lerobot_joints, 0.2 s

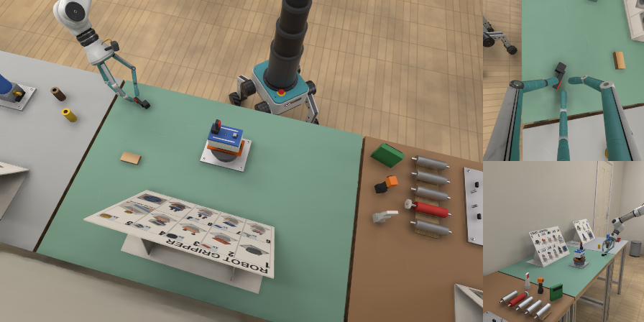R joints 87 125 -119 78 141 -51 -1, 105 -764 36, 54 16 -83, 29 -96 0, 25, tips 0 -19 199, 16 9 199, -16 9 199. Torso joints 412. Base. Camera 809 -721 875, -33 20 -92, 47 88 2
{"j1.pos": 87.1, "j2.pos": 124.7, "j3.pos": -119.3, "j4.pos": 78.2, "j5.pos": 140.7, "j6.pos": -51.4, "j7.pos": -0.7, "grip.pos": 14, "thumb_x.pos": 0.0, "thumb_y.pos": -19.1, "thumb_z.pos": 199.2, "index_x.pos": 16.3, "index_y.pos": 9.0, "index_z.pos": 199.1, "middle_x.pos": -16.3, "middle_y.pos": 9.4, "middle_z.pos": 199.1, "t1.pos": 412.0, "forward.pos": 0.0, "left.pos": 0.0, "turn_left.pos": 0.0}

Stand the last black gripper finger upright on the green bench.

{"j1.pos": 87.1, "j2.pos": 124.7, "j3.pos": -119.3, "j4.pos": 78.2, "j5.pos": 140.7, "j6.pos": -51.4, "j7.pos": -0.7, "grip.pos": 8, "thumb_x.pos": 0.0, "thumb_y.pos": -30.8, "thumb_z.pos": 199.6, "index_x.pos": 3.7, "index_y.pos": 1.7, "index_z.pos": 197.8, "middle_x.pos": -3.7, "middle_y.pos": 2.0, "middle_z.pos": 197.8, "t1.pos": 412.0, "forward.pos": 0.0, "left.pos": 0.0, "turn_left.pos": 0.0}
